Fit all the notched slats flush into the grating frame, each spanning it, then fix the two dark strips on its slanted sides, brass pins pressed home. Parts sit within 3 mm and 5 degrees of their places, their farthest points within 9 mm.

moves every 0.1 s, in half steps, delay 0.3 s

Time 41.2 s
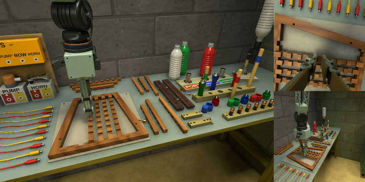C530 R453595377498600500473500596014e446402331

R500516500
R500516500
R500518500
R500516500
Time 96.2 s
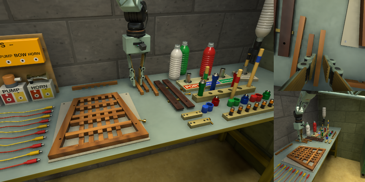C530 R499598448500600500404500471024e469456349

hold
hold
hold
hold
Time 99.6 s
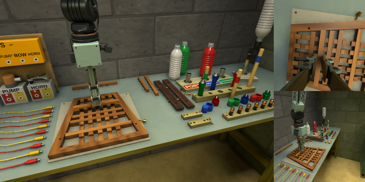C530 R457591391500600500527500404015e447404332

hold
R500510500500502500500
R500518500
R500520500502502500500
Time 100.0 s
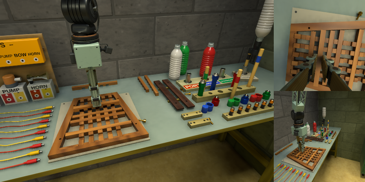C530 R457591391500600500527500404015e447404333

R500516500
hold
R500508500500500500510
R500506500500500500505
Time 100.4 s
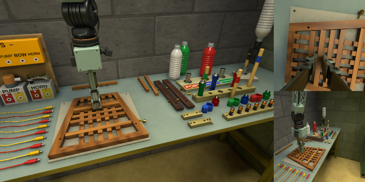C530 R457594391499600501526501403015e448407334

hold
hold
hold
hold
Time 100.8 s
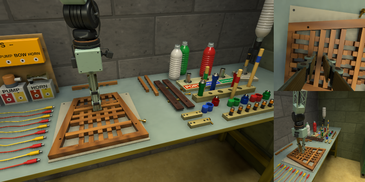C530 R457595391499600501526501403025e448407334

R500498500
R500490500
R500482502498500498500
R496484514
R493496525
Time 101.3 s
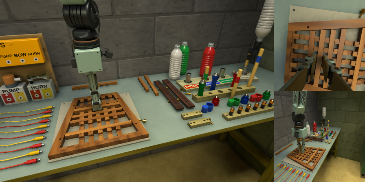C530 R457595391499600501526501403020e448407334

R495508520
R499512508
R500514500
R500514500
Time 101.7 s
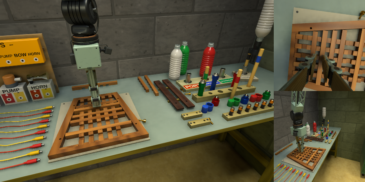C530 R456593394500600500526500403020e446407335

R500516500
R502512500
R502512500
hold
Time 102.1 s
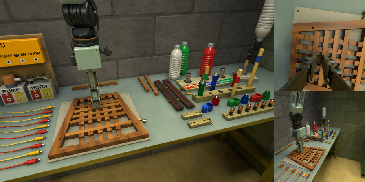C530 R456595394500600500526499403020e446409336

hold
R502492502502506500500
R505474505502514500506
R520462519500524500500
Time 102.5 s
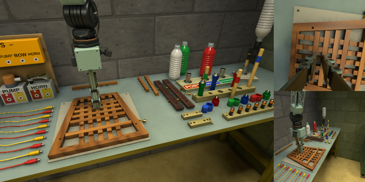C530 R456595394500600500526500403020e446409336

R534466537500532500500
R544484550500536500500
R548494552500538500500
R548498552500540500500
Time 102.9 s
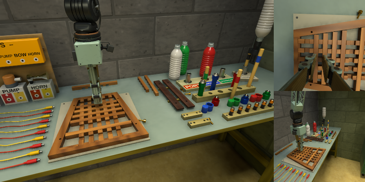C530 R460589398500600500510500401026e448406334

R548500552502538500500
R548502552502538498500
R548502552502538498500
R546502552502538498500
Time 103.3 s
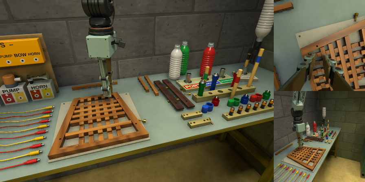C530 R470588409499600499482499402026e454413336

R548500552502538498500
R548500552502536498500
R548502552502536498500
R548500550504538499500
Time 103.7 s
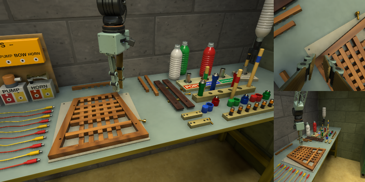C530 R480588420499600499455499411026e460422340

R548500552504538499500
R548500552502538498500
R548502552502538498500
R548504552502538498500
